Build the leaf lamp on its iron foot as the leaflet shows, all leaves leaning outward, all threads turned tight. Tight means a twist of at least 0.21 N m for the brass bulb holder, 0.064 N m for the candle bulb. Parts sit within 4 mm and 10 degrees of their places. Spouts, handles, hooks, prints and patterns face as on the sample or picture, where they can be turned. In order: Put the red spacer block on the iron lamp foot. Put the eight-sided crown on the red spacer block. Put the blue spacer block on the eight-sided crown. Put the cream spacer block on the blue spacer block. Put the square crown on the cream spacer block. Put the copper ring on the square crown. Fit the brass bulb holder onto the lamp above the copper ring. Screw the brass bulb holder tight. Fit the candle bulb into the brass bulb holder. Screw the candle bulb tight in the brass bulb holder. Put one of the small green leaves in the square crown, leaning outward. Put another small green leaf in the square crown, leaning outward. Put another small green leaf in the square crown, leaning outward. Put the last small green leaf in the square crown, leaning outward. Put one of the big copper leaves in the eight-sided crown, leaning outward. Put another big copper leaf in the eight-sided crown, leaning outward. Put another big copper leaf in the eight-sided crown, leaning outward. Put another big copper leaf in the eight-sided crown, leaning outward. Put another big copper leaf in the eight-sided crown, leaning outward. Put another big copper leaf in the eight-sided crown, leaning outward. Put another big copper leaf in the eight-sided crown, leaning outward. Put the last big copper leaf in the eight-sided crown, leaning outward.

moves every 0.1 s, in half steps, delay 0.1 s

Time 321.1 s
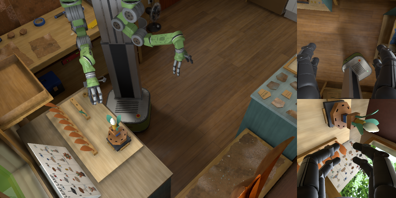C553 R400814483517567428550431447028t518478647i518522646m482522647r482478646e368794598 L539836569518598490430505429126t518574647i518426647m482426647r482574647e464798611

R500556500e500552500 L500556500e500554500
R500556503e500552500 L500556503e499552501
R499550504e500550500 L499550504e500550500
R499546504e500548500 L497546503e500548500
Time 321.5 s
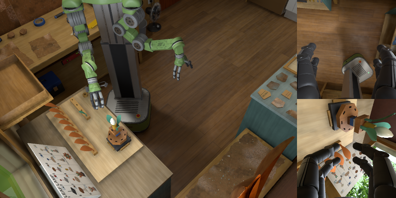C553 R400825483517567428550431447028t518478647i518522646m482522647r482478646e368806598 L539848569518598490430505429126t518574647i518426647m482426647r482574647e464809611

R497538503e500544497 L497538503e501544499
R499524501e501532496 L499522501e501532499
hold
hold
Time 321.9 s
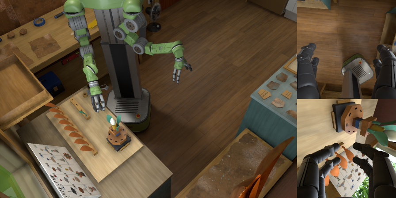C553 R400832483517567428550431447028t518478647i518522646m482522647r482478646e368815598 L539855569518598490430505429126t518574647i518426647m482426647r482574647e464818611

hold
hold
hold
R490472504e499500493 L499500501
R476446507
